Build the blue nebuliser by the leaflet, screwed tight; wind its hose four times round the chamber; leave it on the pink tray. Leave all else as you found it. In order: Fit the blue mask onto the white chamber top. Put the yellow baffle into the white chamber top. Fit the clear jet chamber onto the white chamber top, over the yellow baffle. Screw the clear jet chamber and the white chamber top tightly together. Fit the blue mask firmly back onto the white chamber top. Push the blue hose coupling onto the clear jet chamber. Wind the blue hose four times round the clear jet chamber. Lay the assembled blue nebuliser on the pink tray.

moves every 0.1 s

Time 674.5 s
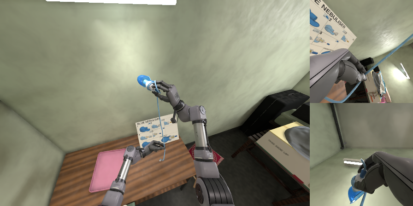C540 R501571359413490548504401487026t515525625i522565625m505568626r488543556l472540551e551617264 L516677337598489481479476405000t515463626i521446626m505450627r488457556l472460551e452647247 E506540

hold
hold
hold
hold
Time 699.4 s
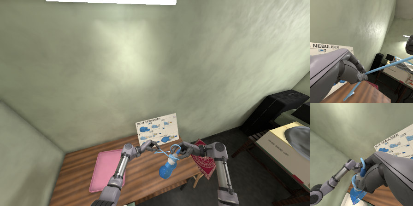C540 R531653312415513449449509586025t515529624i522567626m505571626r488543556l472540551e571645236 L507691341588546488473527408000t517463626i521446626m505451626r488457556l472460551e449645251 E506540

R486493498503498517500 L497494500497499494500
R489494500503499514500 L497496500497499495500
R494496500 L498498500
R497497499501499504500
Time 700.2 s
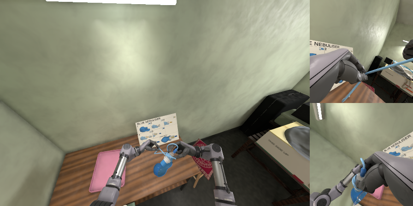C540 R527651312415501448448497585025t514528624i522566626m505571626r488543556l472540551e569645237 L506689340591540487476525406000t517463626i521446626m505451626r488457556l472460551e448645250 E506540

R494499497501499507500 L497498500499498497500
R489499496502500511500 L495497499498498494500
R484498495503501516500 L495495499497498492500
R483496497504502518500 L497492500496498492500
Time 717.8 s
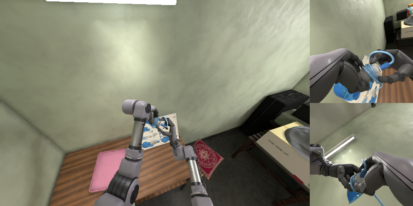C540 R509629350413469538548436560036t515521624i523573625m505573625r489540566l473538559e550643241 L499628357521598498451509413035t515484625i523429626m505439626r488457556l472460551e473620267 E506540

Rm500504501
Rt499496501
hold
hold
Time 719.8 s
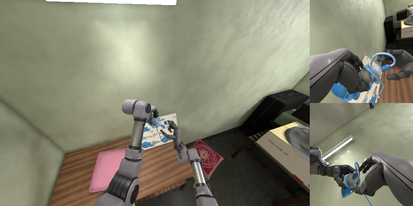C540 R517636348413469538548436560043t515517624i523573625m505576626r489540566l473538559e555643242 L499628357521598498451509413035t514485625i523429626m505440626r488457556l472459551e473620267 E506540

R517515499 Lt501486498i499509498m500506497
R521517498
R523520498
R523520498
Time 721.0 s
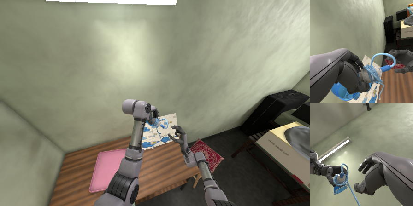C540 R529646347413469538548436560038t515520625i523573625m505573625r489540566l473538559e563635250 L499628357521598498451509413036t514486625i523429626m505440626r488457556l472459551e473620267 E506540

hold
hold
hold
hold
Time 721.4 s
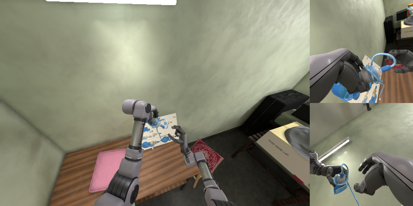C540 R529646347413469538548436560038t515520625i523573625m505573625r489540566l473538559e563635250 L499628357521598498451509413036t514486625i523429626m505440626r488457556l472459551e473620267 E506540

hold
hold
B500501502
B499503503
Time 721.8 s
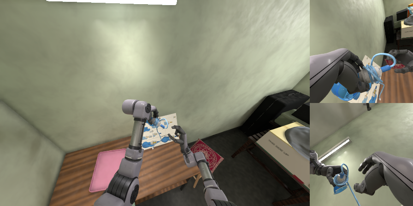C540 R528646347412469537548436560038t515520625i523573625m505573625r489540566l473538559e563635250 L499628357521598498451509413036t514486625i523429626m505440626r488457556l472459551e473620267 E506540

B498504505
B498505507
B497507510
B497508511
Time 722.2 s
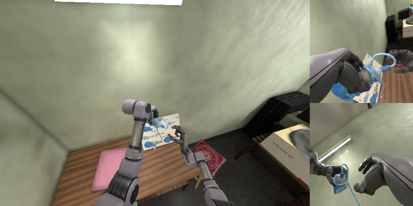C539 R524646353413469538548436560038t515520625i523573625m505573625r489540566l473538559e559636255 L495628363521598498451509413036t514486625i523429626m505440626r488457556l472459551e468620273 E506540

B496509512
B496509512
B496510513
B496510514
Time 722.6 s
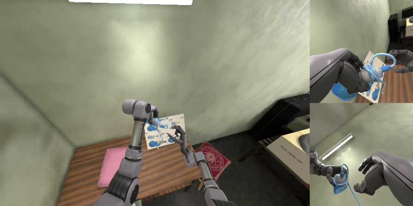C540 R528648350412469537548436561038t515520625i523573625m505573625r489540566l473538559e564638253 L498630361521598498452509413036t514486625i523429626m505440626r488457556l472459551e473622270 E506540

R500500500 B496510514
B496510513
B496509512
B496509512
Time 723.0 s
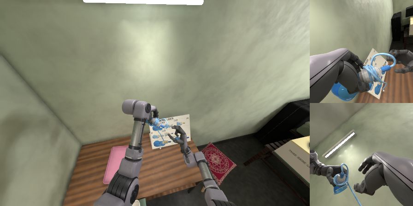C540 R528647347412469536547436561038t515520625i523573625m505573625r489540566l473538559e565636251 L498629357521598498453509412036t514486625i523429626m505440626r488457556l472459551e474621267 E506540

B497508511
B497507510
B498505508
B498504506
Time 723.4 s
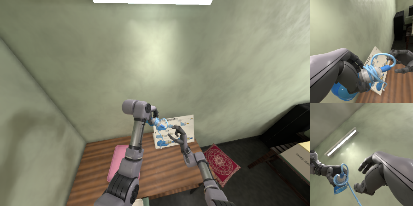C540 R528649350412469536547436561038t515520625i523573625m505573625r489540566l473538559e564639254 L498631361521598498452509413036t514486625i523429626m505440626r488457556l472459551e473623270 E506540

B499503504
hold
B500502502
B499503505
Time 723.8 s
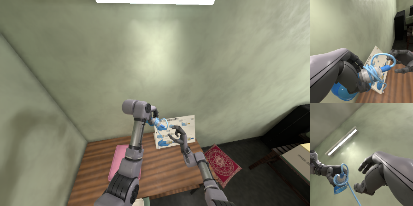C540 R528649351412469536547436561038t515520625i523573625m505573625r489540566l473538559e563639254 L498631361521598498452509413036t514486625i523429626m505440626r488457556l472459551e473623270 E506540

B497506508
B496508510
B497508511
B497507510
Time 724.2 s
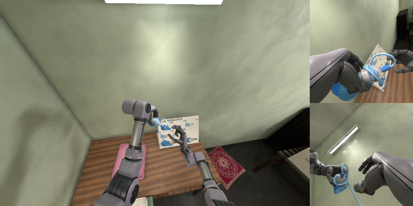C540 R526645355412469537548436560038t515520625i523573625m505573625r489540566l473538559e561634258 L496627365521598498451509413036t514486625i523429626m505440626r488457556l472459551e471619275 E506540

B498505507
hold
hold
hold
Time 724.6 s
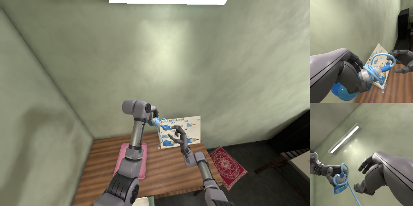C540 R528647353412469536547436561038t515520625i523573625m505573625r489540566l473538559e563636256 L498629363521598498452509413036t514486625i523429626m505440626r488457556l472459551e473621272 E506540

hold
hold
hold
L500500500
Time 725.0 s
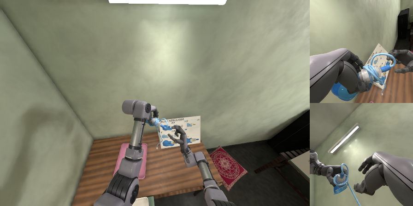C540 R528647353412469536547436561038t515520625i523573625m505573625r489540566l473538559e563636256 L498629363521598498452509413036t514486625i523429626m505440626r488457556l472459551e473621272 E506540

hold
hold
hold
hold
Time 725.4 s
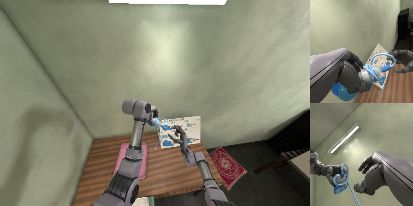C540 R528647353412469536547436561038t515520625i523573625m505573625r489540566l473538559e563636256 L498629363521598498452509413036t514486625i523429626m505440626r488457556l472459551e473621272 E506540

hold
hold
hold
hold
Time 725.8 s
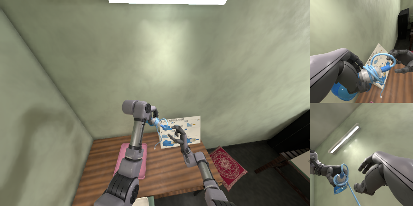C540 R528647353412469536547436561038t515520625i523573625m505573625r489540566l473538559e563636256 L498629363521598498452509413036t514486625i523429626m505440626r488457556l472459551e473621272 E506540

hold
hold
L498500499
L495500498
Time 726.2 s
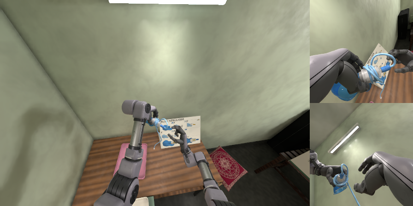C540 R528647353412469536547436561038t515520625i523573625m505573625r489540566l473538559e563636256 L498629363521598498452509413036t514486625i523429626m505440626r488457556l472459551e473621272 E506540

L491500497
L487499495499500499500
L481499493
L476500491499500499500
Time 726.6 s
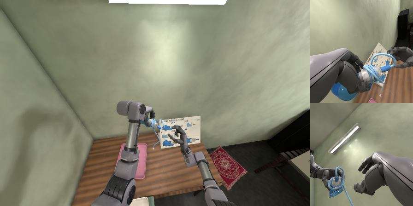C540 R528647353412469536547436561038t515520625i523573625m505573625r489540566l473538559e563636256 L492629360522598498452508412036t514486625i523429626m505440626r488457556l472459551e470624272 E506540

L472500489499500498500
R498501500500499499500 L467499487499500498500
R486503498500496494500 L461500484498501498500t502483498m500507498
R473506497500493487500 L457500483498501498500t502481497i499511497m500508497
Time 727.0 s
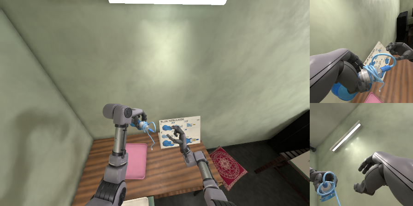C540 R524648352409474533541434562038t515520625i523573625m505573625r489540566l473538559e563636256 L478629354525597496452509413036t514485625i523429626m505439626r488457556l472459551e460630270 E506540

R467510496500492484500 L452500481498500497500t502479496i499512497m500509496
R468510497500492482500 L448500479498500497500t503477496i499513497m500510496
R472511498500493481500 L446499479498501497500t503475495m500511495
R475511498500494481500 L445500479498501497500t503473494i499515496m500512494
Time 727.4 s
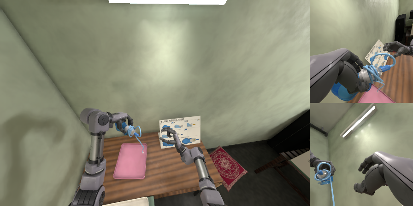C540 R511653350403498523516426565038t515520625i523573625m505573625r489540566l473538559e560639254 L457629345528596494452509413035t514485624i523429626m505440626r488457556l472459551e438636267 E506540

R479511500501496481500 L449500480498500497500
R483511501501497480500 L453500481498500497500
R487510503501499480500 L459500483498500497500t503477496i499513497m500510496
R490508505502501480500 L463499486498501497500t503475495i499514496m500511495
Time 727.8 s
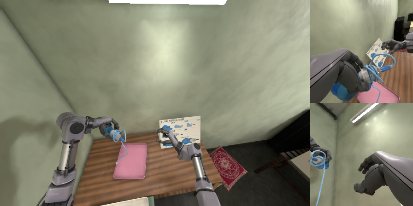C540 R505659351405524520494423564038t515520625i523573625m505573625r489540566l473538559e556641252 L439629338531595492452508413035t514484624i523429626m505440626r488457556l472459551e412636258 E506540

R495506507503503481500 L469499488t502477496i499513497m500510496
R499504508503504481500 L473499490499500498500t502484498i499510498m500507497
R503501509503506481500 L479500492t502486498i499509498
R507499510504507482500 L484500494499500499500
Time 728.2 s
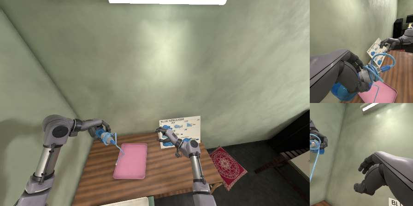C540 R505661354416547527477424561038t515520625i523573625m505573625r489540566l473538559e552643249 L429628333533594491452508413036t514485624i523429626m505440626r488457556l472459551e396631251 E506540

R510495512505509482500 L489500496m500506497
R511494512505509484500 L493500498
R507495507503506490500
R503499503
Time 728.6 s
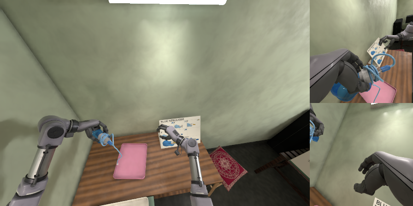C540 R509659358429560538469426560038t515520625i523573625m505573625r489540566l473538559e549645247 L426628332534594490452508413036t514485624i523429626m505440626r488457556l472459551e392629248 E506540

L500500500
hold
hold
hold
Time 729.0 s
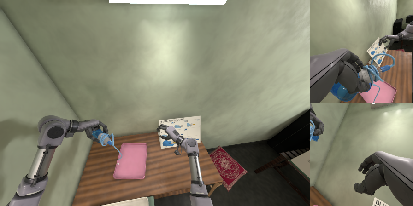C540 R509659359429560538469426560038t515520625i523573625m505573625r489540566l473538559e548644247 L426628332534594490452508413036t514485624i523429626m505440626r488457556l472459551e391629248 E506540

hold
hold
hold
hold
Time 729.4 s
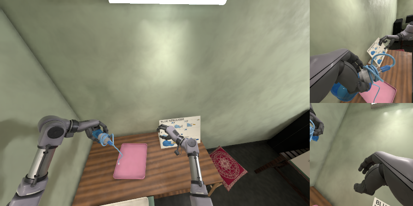C540 R509659359429560538469426560038t515520625i523573625m505573625r489540566l473538559e548644247 L426629332534594490452508413036t514485624i523429626m505440626r488457556l472459551e391629248 E506540

hold
hold
hold
hold
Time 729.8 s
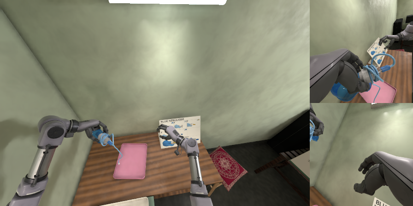C540 R509659359429560538469426560038t515520625i523573625m505573625r489540566l473538559e548644247 L426628332534594490452508413036t514485624i523429626m505440626r488457556l472459551e392629248 E506540

hold
R500501500 L500501500
R500505500e500506499 L500505500e499505499
R500511500e500512499 L500511500e499511500
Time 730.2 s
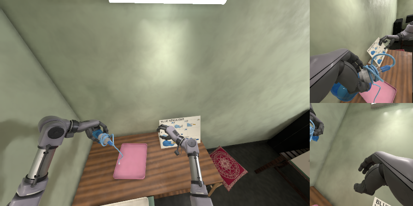C540 R509660359429560538469426560038t515520625i523573625m505573625r489540566l473538559e548645247 L426630333534594490452508413036t514485624i523429626m505440626r488457556l472459551e392630248 E506540

R500517499e500519500 L500517500e499518500
R500521500e500521500 L500521500e499521499
R500527500e501522500 L500526500e500524498
R500527500e501521501 L500527500e500523497
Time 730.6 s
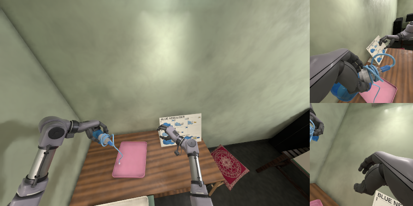C540 R512660358430560539470426560038t515520625i523573625m505573625r489540566l473538559e550643246 L429629333533594490451508413036t514485624i523429626m505440626r488457556l472459551e393628249 E506540

R500523500e500521500 L500523500e500522499
R500522500e500522500 L500522500e500522499
R500521500e500522500 L500520500e499521500
R500522500e500522500 L500522500e500522500
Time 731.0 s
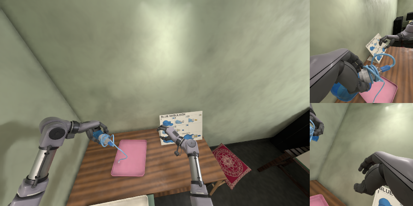C539 R508661358429560538469426560038t515520625i523573625m505573625r489540566l473538559e548643247 L425630332534594490452508413036t514485624i523429626m505440626r488457556l472459551e391629247 E506540

R500522500e500522500 L500522500e500522500
R500521500e500522500 L500521500e500521500
R500520500e500521500 L500519500e499520501
R500521500e500522500 L500520500e499521500
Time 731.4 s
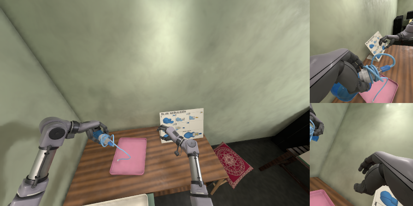C540 R510668356430560539470426560038t515520625i523573625m505573625r489540566l473538559e547651244 L426637331533594490450508413036t514485624i523429626m505440626r488457556l472459551e390636247 E506540

R500521500e500521500 L500521500e500521500
R500522501e500521500 L500522500e500522500
R500521500e500522500 L500521500e500521500
R500521500e500522500 L500521501e500522500
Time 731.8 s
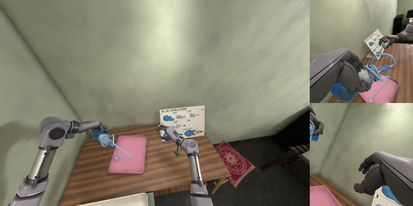C540 R508663360430560539470426560038t515520625i523573625m505573625r489540566l473538559e546646248 L424633335533594490451508413036t514485624i523429626m505440626r488457556l472459551e389631250 E506540

R500522500e500522500 L500521500e500521500
R500521500e500521500 L500521500e499521500
R500520500e500522500 L500521500e499521500
R500519500e499522500 L500519500e499520501
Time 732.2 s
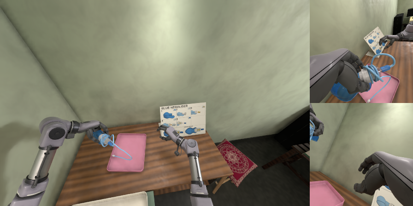C540 R510661357430560539471426560038t515520625i523573625m505573625r489540566l473538559e547643245 L426630333533594490450508414036t514485624i523429626m505440626r488457556l472459551e390629248 E506540

R500515500e499522500 L500514500e499518503
R500510501e499516500 L500509501e499513502
hold
L500501500
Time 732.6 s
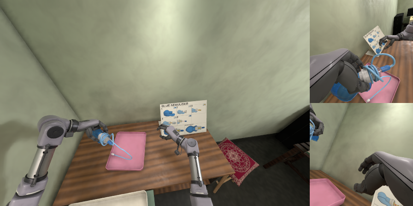C540 R508659355429560538470426560038t515520625i523573625m505573625r489540566l473538559e547645243 L426628329534594490452508413036t514485624i523429626m505440626r488457556l472459551e391629245 E506540

hold
hold
hold
L502502500500500499500
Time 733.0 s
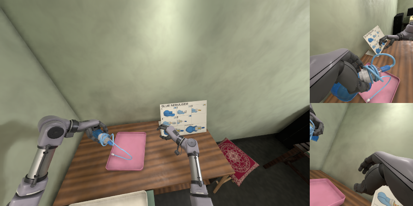C540 R508659355429560538470426560038t515520625i523573625m505573625r489540566l473538559e547645243 L426629329534594490452508413036t514485624i523429626m505440626r488457556l472459551e391630244 E506540

L504504499500499499500
L508508498
L512511498500499500500
L518515498500499500500
